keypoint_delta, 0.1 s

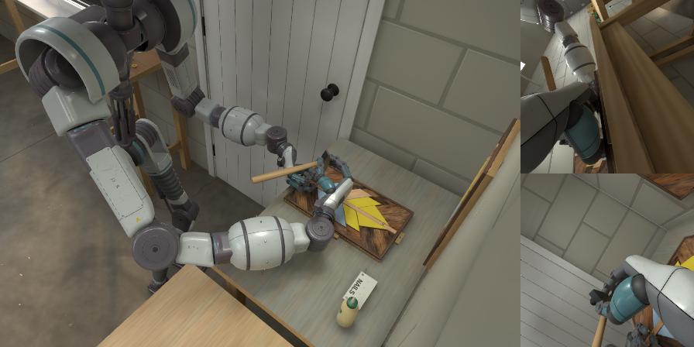R 235 859 865, -29 -10 95, 96 -5 29, 15, tips 32 40 153, 32 76 154, 7 76 154. L 231 999 901, 88 7 -47, 45 18 87, 8, tips 25 -37 133, 27 -77 135, 9 -54 93. Base. Camera 1897, 2 73 69, 100 -3 0

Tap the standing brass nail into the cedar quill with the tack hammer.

R500499500514499505486501497t502533486i498485495m500483492 L488497506499500500499500500t502500500i500500500m500500499 B500500500
